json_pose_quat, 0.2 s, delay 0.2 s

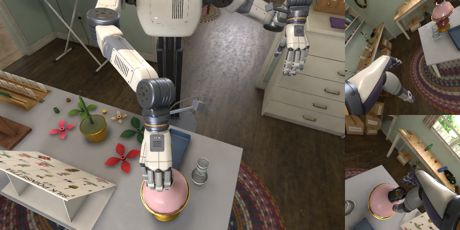R 781 1 305, 0 3 -100, 100 0 0, 73, tips 15 2 125, 21 90 126, 4 90 125, -12 91 122, -26 88 109. L 365 438 371, 0 0 -100, -100 0 0, 96, tips 15 12 123, 21 -106 124, 4 -106 125, -13 -107 122, -28 -104 102. Base. Camera 1022 17 829, -64 0 -77, -1 100 1
{"right": {"position": [0.781, 0.001, 0.305], "rotation": [0.012, -0.706, -0.708, -0.013], "gripper": 0.073, "thumb": [0.015, 0.002, 0.125], "index": [0.021, 0.090, 0.126], "middle": [0.004, 0.090, 0.125], "ring": [-0.012, 0.091, 0.122], "little": [-0.026, 0.088, 0.109]}, "left": {"position": [0.365, 0.438, 0.371], "rotation": [0.000, -0.707, 0.707, 0.000], "gripper": 0.096, "thumb": [0.015, 0.012, 0.123], "index": [0.021, -0.106, 0.124], "middle": [0.004, -0.106, 0.125], "ring": [-0.013, -0.107, 0.122], "little": [-0.028, -0.104, 0.102]}, "base": [0.000, 0.000, 0.000]}

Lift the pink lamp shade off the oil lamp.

{"right": {"position": [0.782, 0.001, 0.254], "rotation": [0.011, -0.706, -0.708, -0.013], "gripper": 0.060, "thumb": [0.015, 0.015, 0.125], "index": [0.021, 0.084, 0.126], "middle": [0.004, 0.087, 0.125], "ring": [-0.012, 0.090, 0.122], "little": [-0.027, 0.092, 0.108]}}
